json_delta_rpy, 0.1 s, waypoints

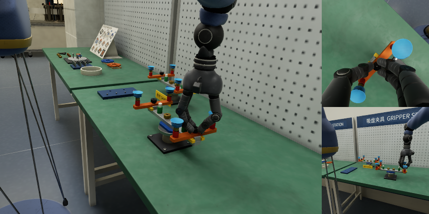R 572 -545 129, 0 -1 -100, -61 79 -1, 7, tips 0 -15 175, 15 13 176, -15 16 177. Base. Camera 152 -1046 446, 46 80 -38, 88 -48 6

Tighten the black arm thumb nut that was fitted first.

{"arm": {"position": {"x": -0.7, "y": 1.1, "z": 0.2}, "rotation": {"roll": 0.2, "pitch": -0.1, "yaw": -1.0}, "grip": 0.00, "thumb": {"thumb_x": 0.0, "thumb_y": 5.0, "thumb_z": -2.5}, "index": {"index_x": 0.0, "index_y": -3.0, "index_z": -1.5}, "middle": {"middle_x": 0.0, "middle_y": -3.9, "middle_z": -1.4}}, "base": {"forward": -0.1, "left": -0.1, "turn_left": 0.0}}
